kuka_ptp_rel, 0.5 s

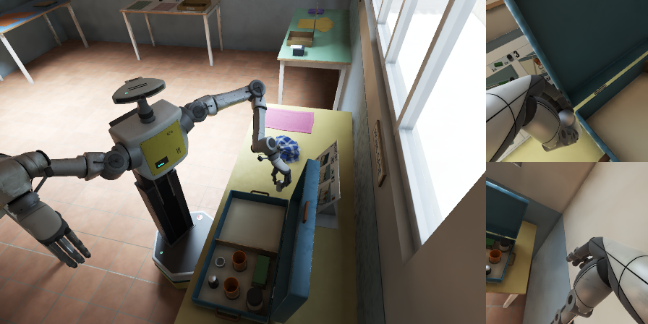R joints 50 126 -18 110 119 -76 21, 439 -511 653, 0 0 -100, 100 0 0, 104, tips 9 -10 133, 25 112 135, 7 113 135, -11 113 131. L joints 32 86 -68 126 20 -41 100, 541 362 154, 5 -25 -97, -98 -19 0, 27, tips 15 -29 134, 25 -71 136, 6 -74 136, -11 -67 132. Torso joints 834. Base. Camera 1061 -474 1326, -48 51 -71, 76 64 -5

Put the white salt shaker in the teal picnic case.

R: PTP_REL {A1 0.10, A2 0.07, A3 -0.12, A4 0.04, A5 0.05, A6 0.04, A7 -0.03}
L: PTP_REL {A1 8.25, A2 -11.77, A3 -5.14, A4 2.31, A5 1.72, A6 -5.87, A7 -9.39}
L: GRIP(12.0)
L: SET_thumb({thumb_x 0.0, thumb_y -0.7, thumb_z -0.1})
